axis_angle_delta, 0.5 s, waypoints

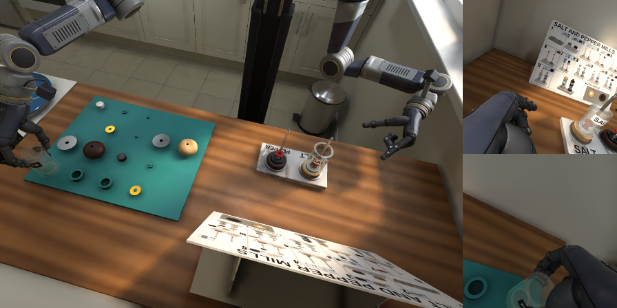R 702 -480 938, 1 5 -100, 97 -26 0, 45, tips 15 17 124, 24 76 125, 6 77 125, -10 40 59, -21 40 54. L 403 390 951, 30 -81 -50, -94 -34 0, 72, tips 15 12 123, 15 -106 124, 6 -44 74, -10 -40 66, -22 -39 59. Base. Camera 928 48 1463, -57 -8 -82, -24 97 7

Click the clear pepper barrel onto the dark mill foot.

right position: -1.3 3.2 4.8; gripper: 3.0; thumb: 0.1 2.1 -0.4; index: -0.1 -0.9 -0.2; middle: 0.0 -1.1 -0.2; ring: 0.0 0.2 -0.2; little: 0.0 0.1 -0.1
left position: 0.0 0.0 0.0; gripper: 7.2; thumb: 0.0 0.0 0.0; index: 0.0 0.0 0.0; middle: 0.0 0.0 0.0; ring: 0.0 0.0 0.0; little: 0.0 0.0 0.1
base: 0.0 0.0 0.0
